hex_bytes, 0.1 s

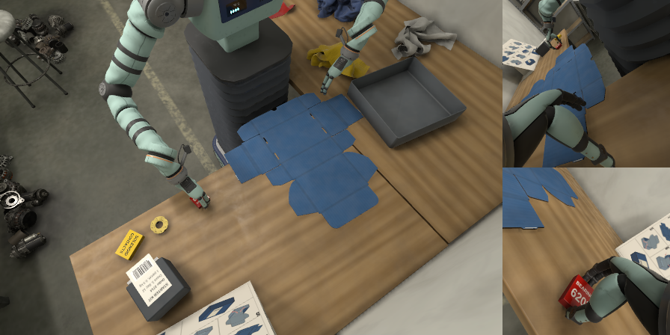R -218 852 326, 0 100 0, 70 0 -71, 44, tips 13 8 104, 18 64 105, 3 64 105. L 252 822 768, 3 99 13, 67 -11 73, 81, tips 13 10 103, 18 -89 104, 4 -90 105. Base. Camera 1710, -6 89 45, 100 6 0

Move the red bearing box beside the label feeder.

8037FE7CC800800800A56800800800800800800800800800800800800800800800000800800800800800800800800800800800800
